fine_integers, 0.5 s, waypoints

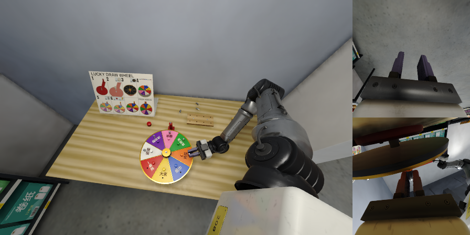R 241 -259 92, 65 75 -9, -76 65 0, 12. L 360 330 187, 0 0 -100, -86 -51 0, 34. Base. Head -56 57. Camera 199 -58 737, 31 -46 -83, -83 -56 0
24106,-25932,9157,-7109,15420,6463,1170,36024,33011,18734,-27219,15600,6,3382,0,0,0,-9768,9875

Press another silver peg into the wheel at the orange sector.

24134,-25910,8046,-7103,15423,6468,0,36023,33014,18734,-27220,15600,6,3382,0,0,0,-9766,9875
